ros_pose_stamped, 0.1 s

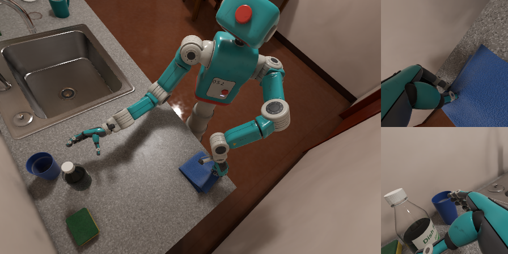R 413 -433 130, 96 -11 -26, -10 -99 7, 63, tips 10 -17 77, 14 79 77, 3 79 78, -9 79 75, -18 75 63. L 386 32 66, -10 -10 -99, -69 -71 14, 0, tips 10 -22 83, 12 -31 82, 4 -30 42, -6 -28 37, -14 -28 34. Camera 643 -200 787, -52 14 -85, -11 97 22
right_pose: {position: {x: 0.4129, y: -0.4331, z: 0.1302}, orientation: {x: 0.795, y: -0.020, z: 0.604, w: 0.057}}
right_gripper: {position: 0.0634}
right_thumb: {thumb_x: 0.0099, thumb_y: -0.0169, thumb_z: 0.0766}
right_index: {index_x: 0.0139, index_y: 0.0786, index_z: 0.0770}
right_middle: {middle_x: 0.0026, middle_y: 0.0790, middle_z: 0.0779}
right_ring: {ring_x: -0.0086, ring_y: 0.0794, ring_z: 0.0750}
right_little: {little_x: -0.0183, little_y: 0.0750, little_z: 0.0630}
left_pose: {position: {x: 0.3860, y: 0.0323, z: 0.0656}, orientation: {x: 0.925, y: -0.373, z: -0.027, w: 0.065}}
left_gripper: {position: 0.0000}
left_thumb: {thumb_x: 0.0099, thumb_y: -0.0216, thumb_z: 0.0831}
left_index: {index_x: 0.0115, index_y: -0.0310, index_z: 0.0820}
left_middle: {middle_x: 0.0040, middle_y: -0.0299, middle_z: 0.0416}
left_ring: {ring_x: -0.0063, ring_y: -0.0280, ring_z: 0.0371}
left_little: {little_x: -0.0142, little_y: -0.0276, little_z: 0.0340}

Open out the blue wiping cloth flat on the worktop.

right_pose: {position: {x: 0.4080, y: -0.4277, z: 0.1311}, orientation: {x: 0.811, y: 0.000, z: 0.583, w: 0.052}}
right_gripper: {position: 0.0630}
right_index: {index_x: 0.0139, index_y: 0.0785, index_z: 0.0771}
right_ring: {ring_x: -0.0086, ring_y: 0.0787, ring_z: 0.0748}
right_little: {little_x: -0.0190, little_y: 0.0767, little_z: 0.0611}
left_pose: {position: {x: 0.3802, y: 0.0267, z: 0.0777}, orientation: {x: 0.921, y: -0.381, z: -0.027, w: 0.070}}
left_thumb: {thumb_x: 0.0117, thumb_y: -0.0453, thumb_z: 0.0727}
left_index: {index_x: 0.0155, index_y: -0.0117, index_z: 0.0702}
left_middle: {middle_x: 0.0040, middle_y: -0.0299, middle_z: 0.0415}
left_ring: {ring_x: -0.0064, ring_y: -0.0273, ring_z: 0.0376}
left_little: {little_x: -0.0140, little_y: -0.0277, little_z: 0.0341}
